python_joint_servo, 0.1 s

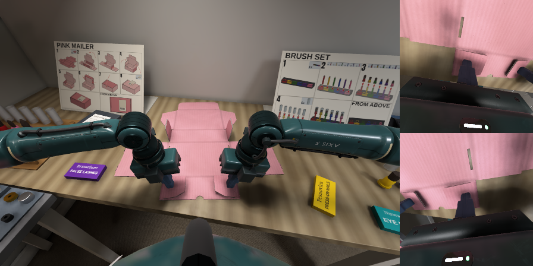R joints 77 43 -87 122 -98 78 -103, 362 -91 800, -1 21 -98, 2 -98 -21, 0. L joints 76 42 -86 122 80 -79 80, 362 86 800, 1 -21 -98, 1 -98 21, 0. Torso joints 285. Base. Head 0 42. Camera 113 0 1219, 74 0 -67, -1 -100 0
right.servo_j([1.346, 0.746, -1.519, 2.125, -1.718, 1.369, -1.790])
right.gripper.move(0.000)
left.servo_j([1.327, 0.731, -1.500, 2.126, 1.402, -1.379, 1.392])
left.gripper.move(0.000)
torso.move(0.285)
base.move(0.000, 0.000, 0.000)
head.move(-0.006, 0.733)

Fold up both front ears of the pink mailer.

right.servo_j([1.362, 0.737, -1.513, 2.125, -1.702, 1.388, -1.782])
left.servo_j([1.335, 0.726, -1.497, 2.124, 1.414, -1.388, 1.355])
